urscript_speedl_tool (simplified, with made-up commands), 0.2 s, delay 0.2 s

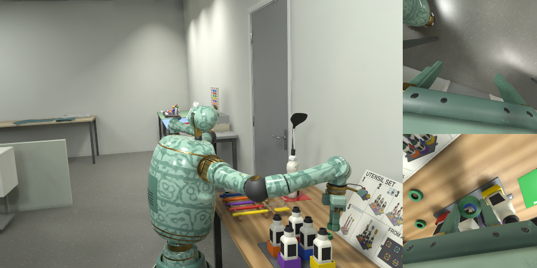R 450 559 1240, -6 100 0, -15 -1 -99, 42. L -199 537 2409, 0 100 0, -35 0 94, 110. Base. Camera 1502, -1 16 99, 100 5 0

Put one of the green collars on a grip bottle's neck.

right: speedl(in_tool([-0.038, 0.025, -0.040, -0.03, -0.03, -0.18]), a=5)
right: rq_move(181)
left: speedl(in_tool([0.000, 0.000, 0.000, 0.00, 0.00, 0.00]), a=5)
left: rq_move(0)
set_base([0.000, 0.000, 0.00])
